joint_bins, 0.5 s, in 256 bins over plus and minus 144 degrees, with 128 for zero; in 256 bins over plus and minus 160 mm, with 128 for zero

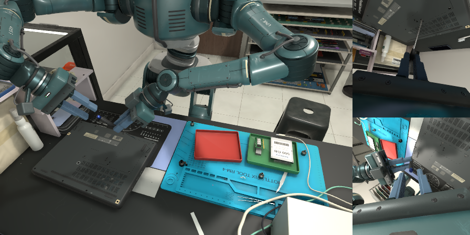R joints 99 31 -105 77 -42 76 5, 480 -69 241, -33 52 -79, 43 -67 -61, 28. L joints 85 39 -107 120 -145 32 -126, 445 -13 169, 43 -67 -61, 84 54 -1, 11. Torso joints 413. Base. Camera 824 327 625, -69 -28 -67, -35 94 -3

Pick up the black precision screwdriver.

125 126 125 132 126 120 130 64 128 128 128 128 128 128 128 1 129 128 128 128
